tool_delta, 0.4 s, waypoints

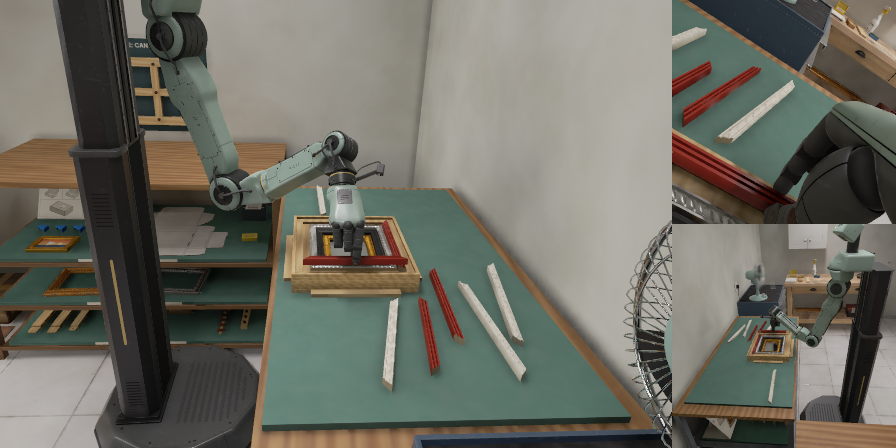R 63 514 1000, 9 100 -3, 2 -3 -100, 3, tips 19 41 149, 22 72 150, 8 54 76, -14 51 68. Base. Camera 614, 1 40 92, 100 -4 0

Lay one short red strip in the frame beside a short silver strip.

R499500516487500500497t503518494i503482494m500500500r500500500 B500500500
